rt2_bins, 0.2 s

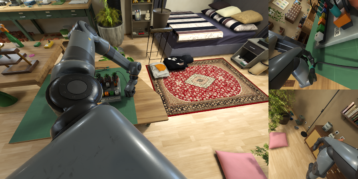R 391 -338 298, -1 0 -100, -20 -98 0, 28, tips 17 16 108, 27 77 109, 6 44 75, -13 40 67. L 358 316 20, -5 -36 -93, 99 11 -9, 0, tips 16 -34 106, 25 -56 108, 6 -44 72, -13 -40 64. Base. Head 43 54. Camera 104 50 619, 42 40 -81, 68 -73 0

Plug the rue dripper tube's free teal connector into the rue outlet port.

0 128 128 128 128 128 128 181 128 128 128 128 128 128 128 128 128 128 128 128 130 135 156 121 130 138 255 129 127 128 128 130 128 128 128 127 128 128 127 128 128 128 128 128
